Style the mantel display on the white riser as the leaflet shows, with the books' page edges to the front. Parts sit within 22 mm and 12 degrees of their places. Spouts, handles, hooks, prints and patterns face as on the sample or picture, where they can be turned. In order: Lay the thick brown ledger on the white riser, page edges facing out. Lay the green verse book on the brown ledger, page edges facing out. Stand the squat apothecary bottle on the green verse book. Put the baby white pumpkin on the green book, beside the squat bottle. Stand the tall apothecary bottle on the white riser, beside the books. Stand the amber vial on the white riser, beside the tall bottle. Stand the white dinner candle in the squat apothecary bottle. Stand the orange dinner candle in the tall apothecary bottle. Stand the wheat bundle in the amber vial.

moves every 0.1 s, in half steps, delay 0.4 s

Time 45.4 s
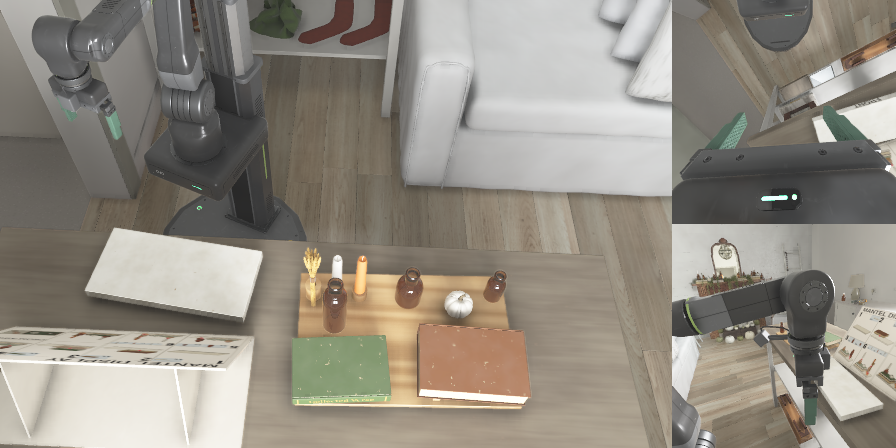C554 R375748492500600500591500458110e407691578

hold
R500494500
R500482500e500482500
R500466500e500464500
R500454500e500456500
R500448500e500458500
R500454500e500458500
R500460500e500458500
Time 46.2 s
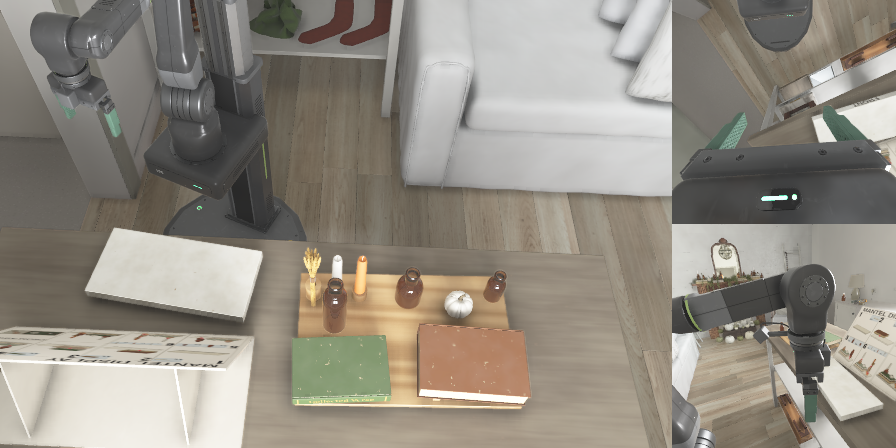C554 R375745492500600500591500458110e407690578

R500466500e500458500
R500480500e500468500
hold
hold
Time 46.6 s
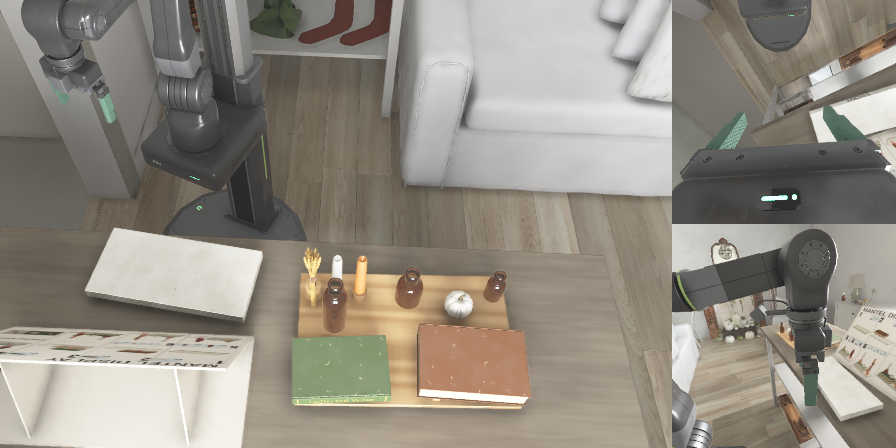C554 R375736492500600500591500458110e407680578

hold
hold
hold
B499501500
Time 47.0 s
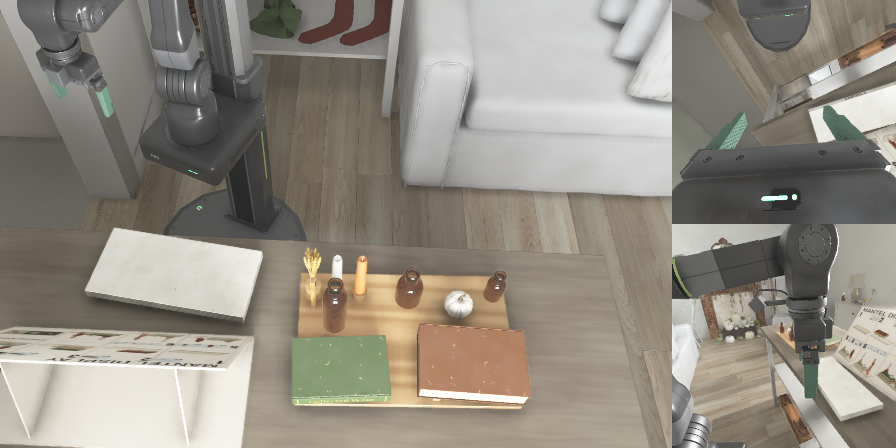C554 R375731492500600500591500458110e407674578

B498505499
B495510497
B492515496
B490520495
B488525494
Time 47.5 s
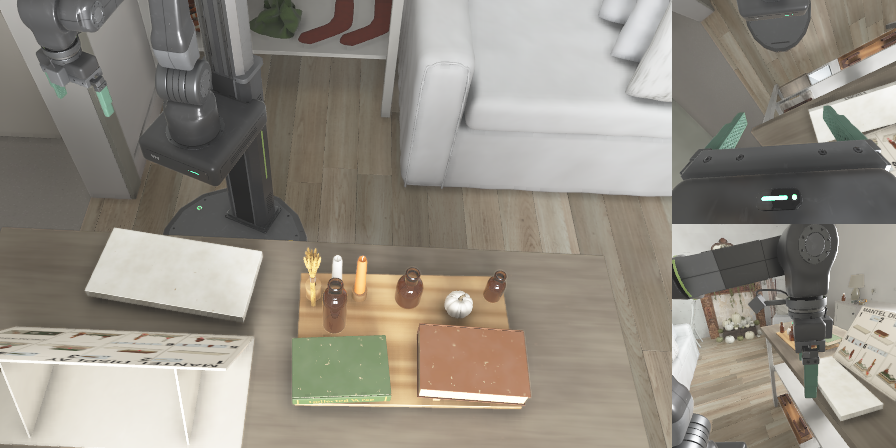C554 R375731492500600500591500458110e407674578

B485530493
B483534492
B481538491
B479542489
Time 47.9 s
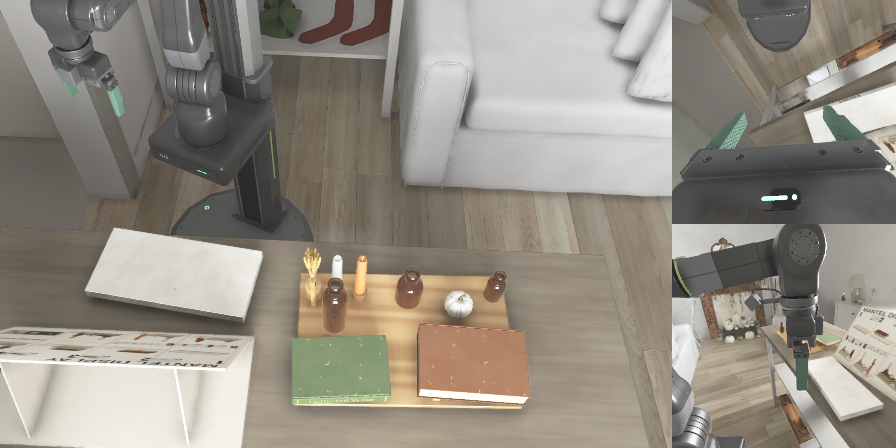C554 R381731492500600500590500457110e413674578

B477546488
B476549488
B474552487
B473555486
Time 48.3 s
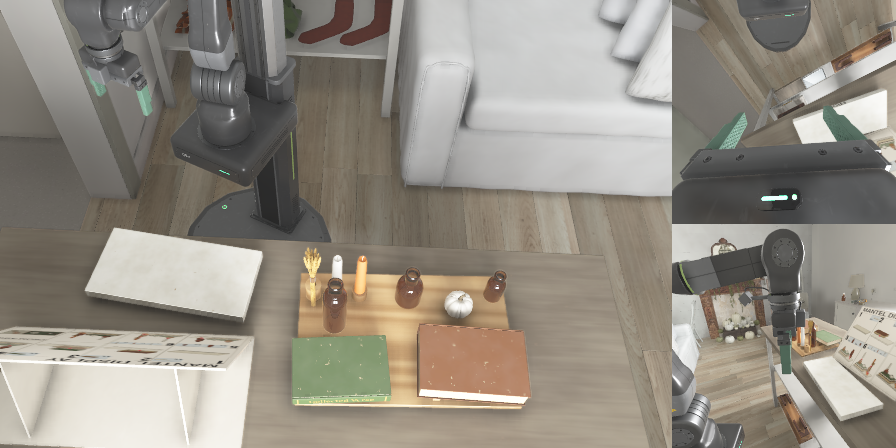C554 R397731494500600500589500455110e430674579

B472558486
B470561485
B469563485
B469564484
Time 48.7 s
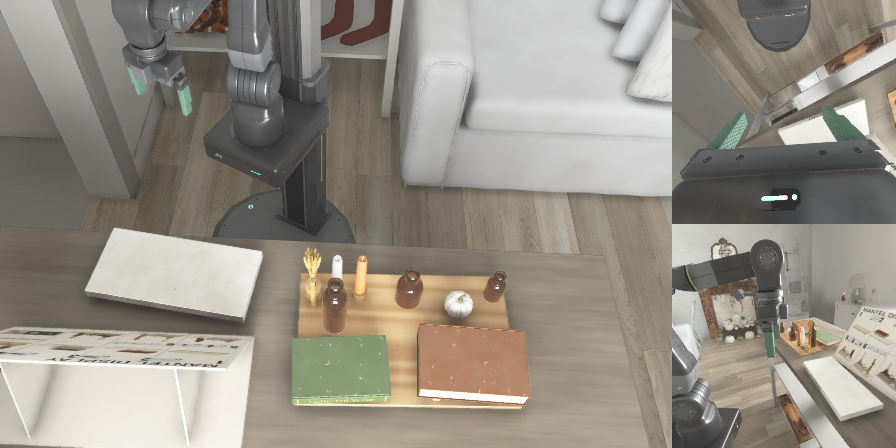C554 R418731495500600500587500451110e453674579

B469565484
B468566484
B467566484
B467566483
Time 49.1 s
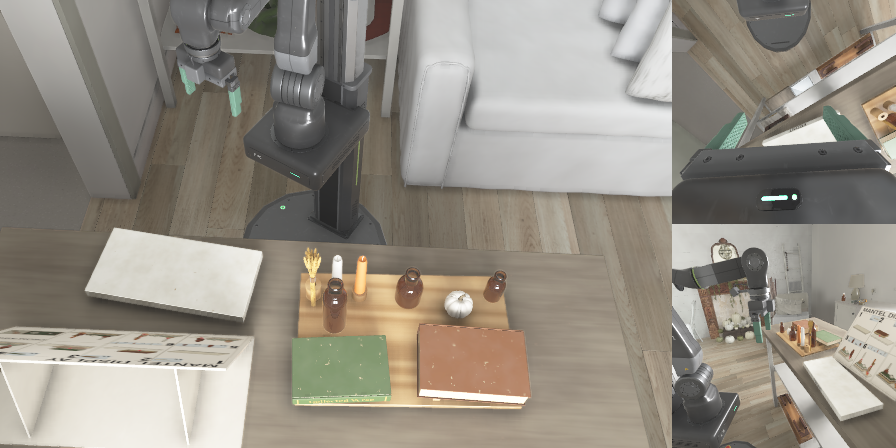C554 R444731495500600500585500447110e483674577

B468566483
B469565484
R500500500 B469564485
B469562485
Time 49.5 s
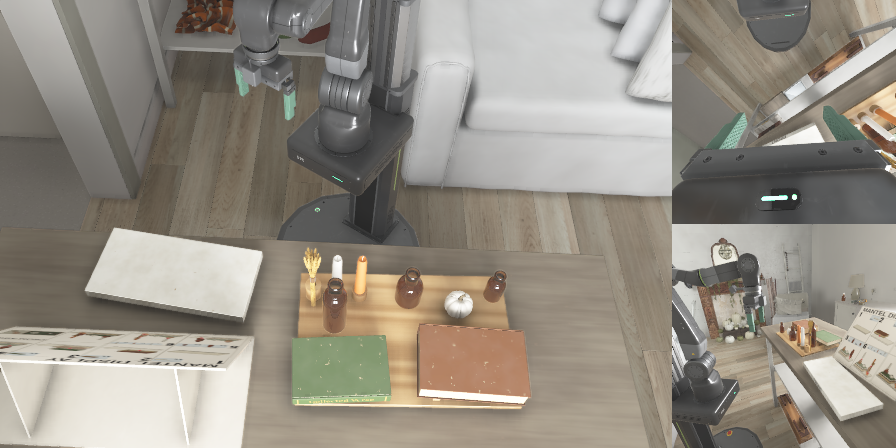C554 R472731494500600500582500443110e514674574

B470560485
B471558485
B473556486
B474553487
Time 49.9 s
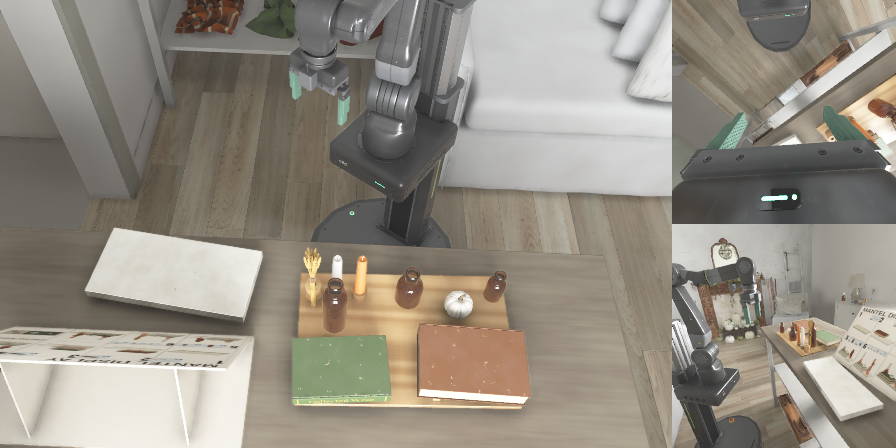C554 R499731491500600500579500439110e546674569

B476550488
B477546489
B479542490
B481538490
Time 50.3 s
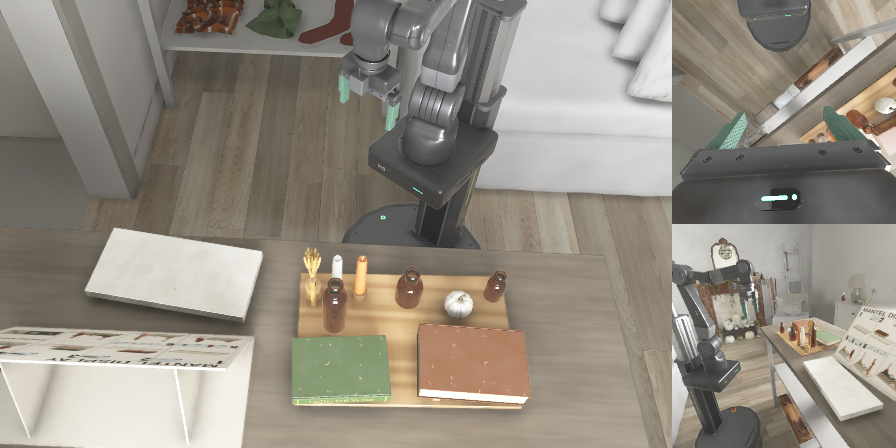C554 R520731489500600500577500436110e574674564

B483534491
B485530493
B488525494
B490520495
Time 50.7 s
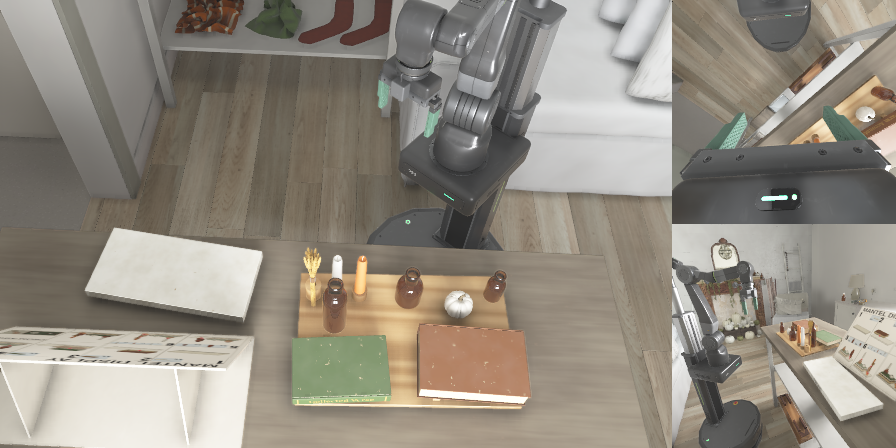C554 R540731485500600500575500434110e596674559

B492515496
B495510497
B497506499
hold
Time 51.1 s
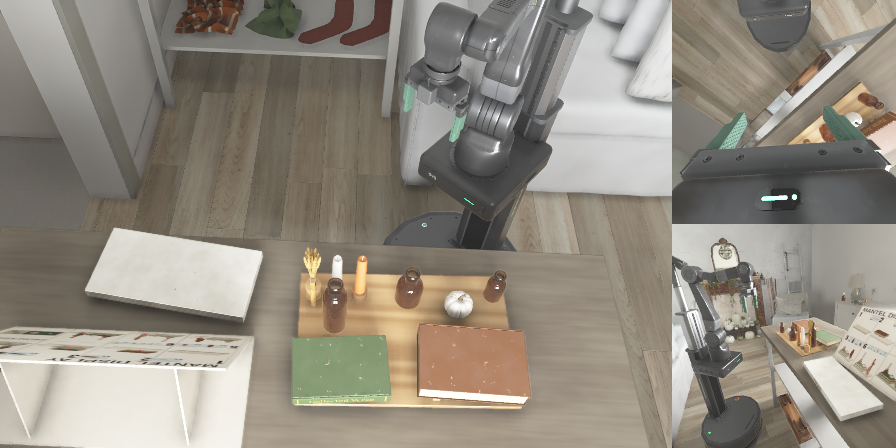C554 R554731482500600500573500432110e610674555

hold
hold
hold
hold
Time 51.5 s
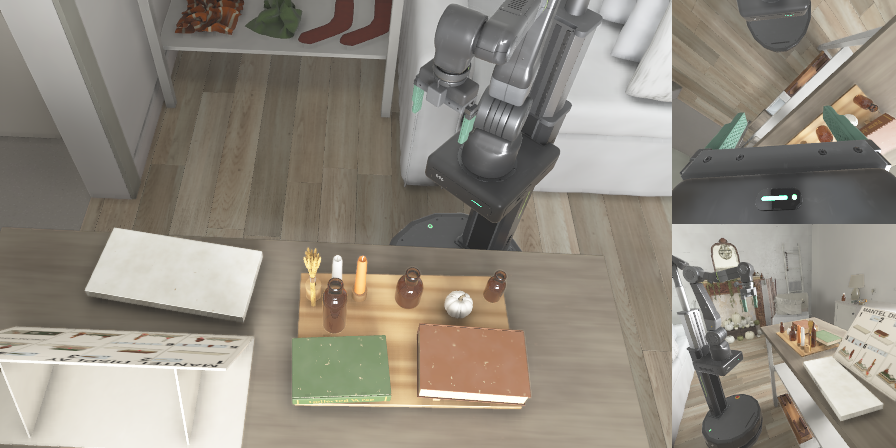C554 R557731482500600500573500431110e615674554

R510504484494496501466
R521512462487492500500
R535516441479486499500
R544518425474482498500
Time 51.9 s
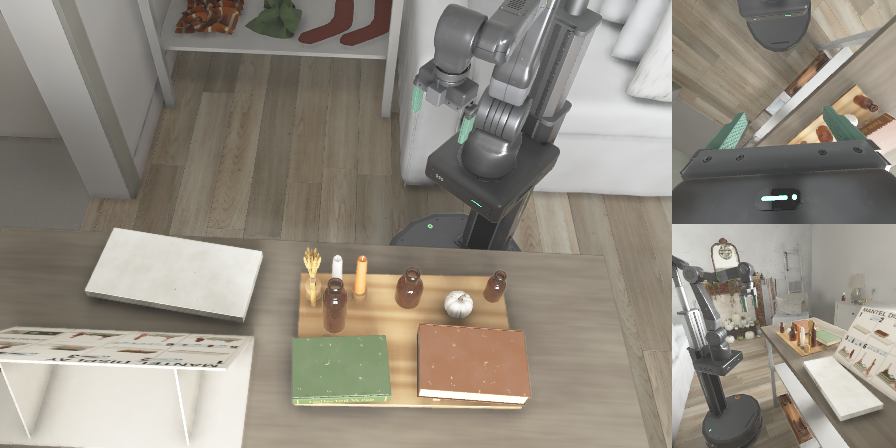C554 R557731482500600500573500431110e615674554

R554518418470482495500
R561516414468482494500
R566514414468484494500
R571510416468484494500
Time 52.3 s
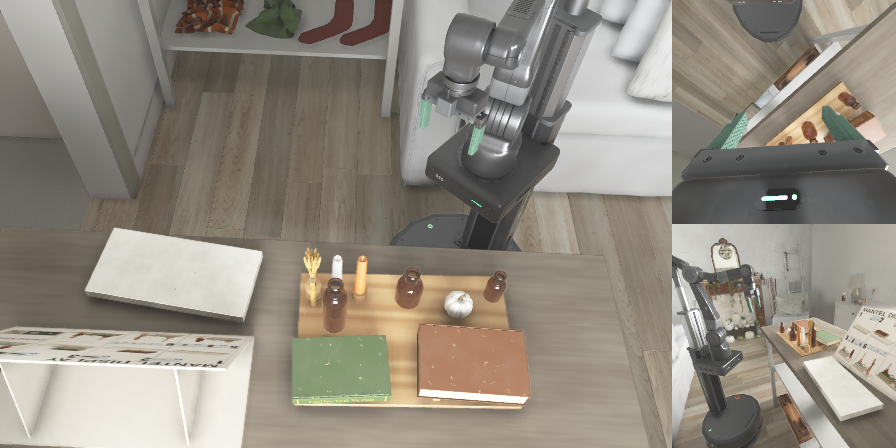C554 R561733474500600491577494436107e615674555

R574508416469486492500
R576504420468486490500
R576502422469488489500
R580500424471490488500
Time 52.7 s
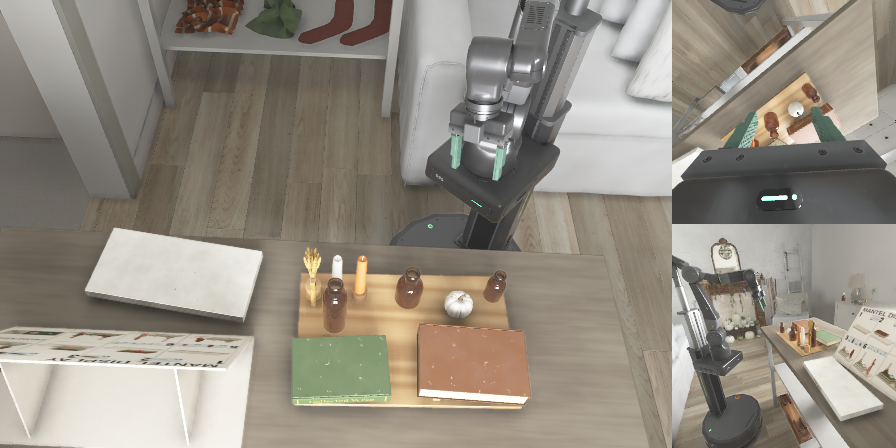C554 R576737454507594467584477451076e614674555

R580498424471492488500
R581494426470494486500
R582492428469496484500
R582490428471498484500
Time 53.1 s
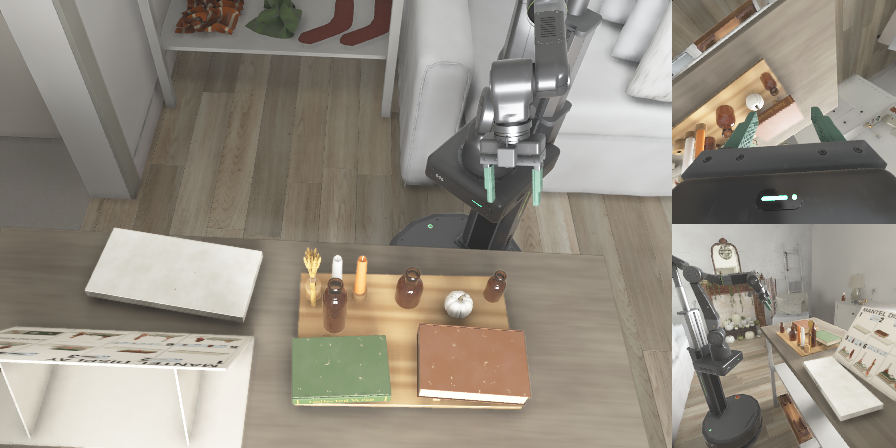C554 R593738436517584449586462467076e612674554

R579488427470500482500
R578488425470502482500
R573488424470506482500
R567488425471510479500
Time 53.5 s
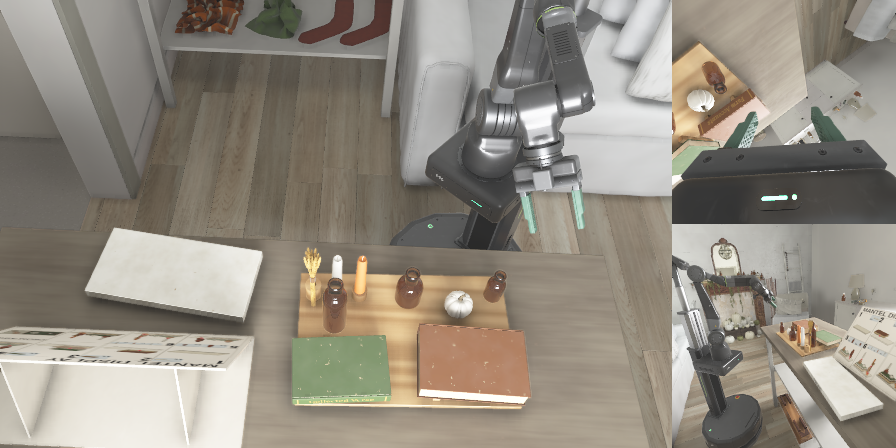C554 R611737420527569433583447480076e611674549

R556488426473514478500
R546486429474516480500
R536488431475520482500
R527490434475522482500
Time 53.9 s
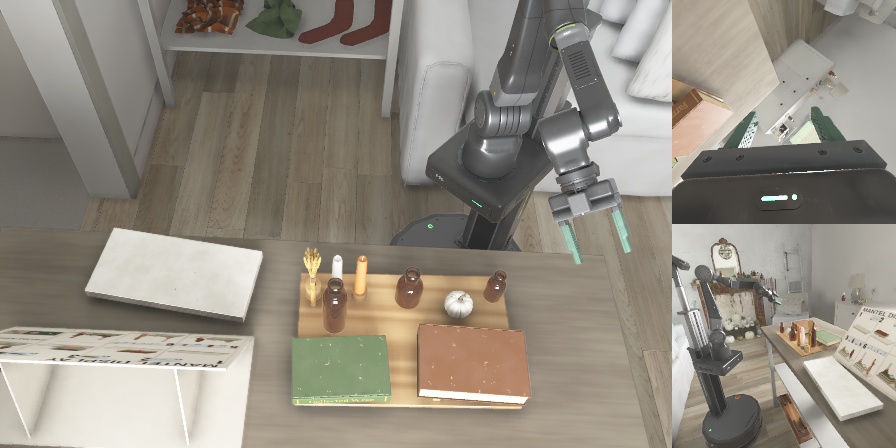C554 R628735404533549419574434490076e611673540

R517492437477522483500
R506494443478524484500
R497496447481528485500
R492496450482530487500
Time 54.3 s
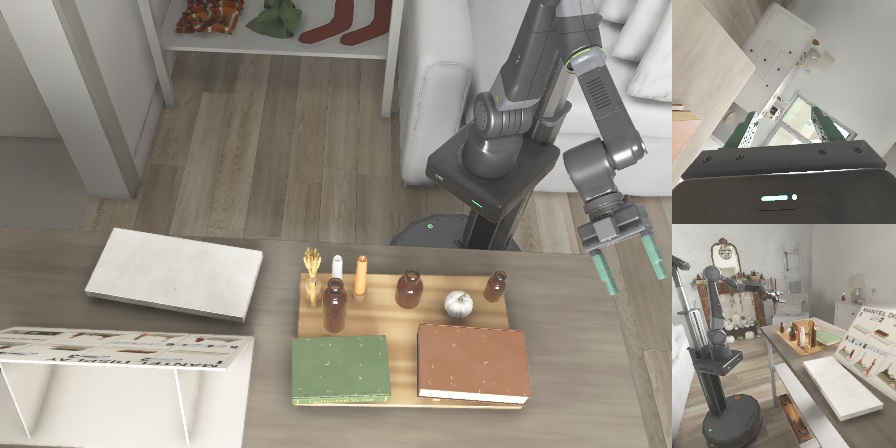C554 R636733390529531409564423494076e614675528

R486500456482528487500
R480504461485528488500
R473504466486530490500
R473506469486532490500
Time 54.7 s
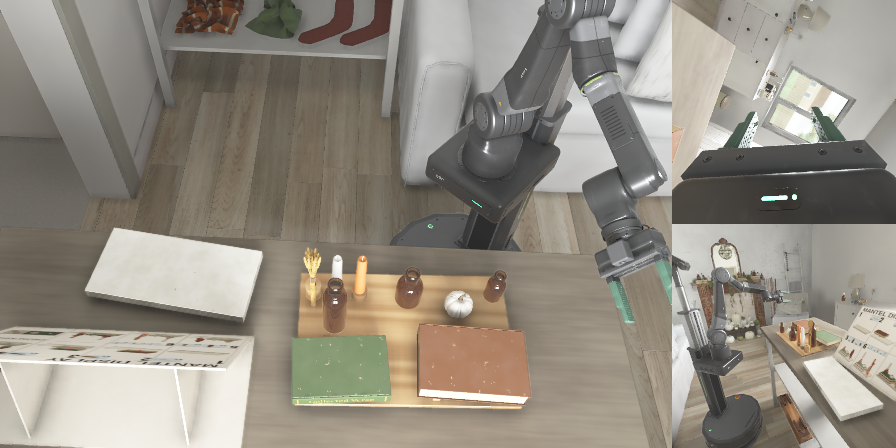C554 R638732375511512401552415495076e619678515

R470510473486532490500
R466512477486532490500
R464512483486532491500
R464514487489532492500
